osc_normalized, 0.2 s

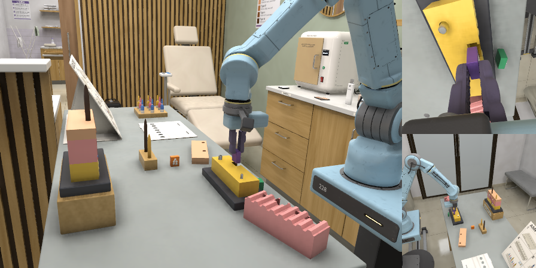R 491 -39 99, 0 0 -100, -100 0 0, 11. Camera 832 620 360, -34 -89 -30, -94 35 3

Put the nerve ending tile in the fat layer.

[0.002, -0.001, -0.009, -0.019, -0.004, 0.012, 0.79]
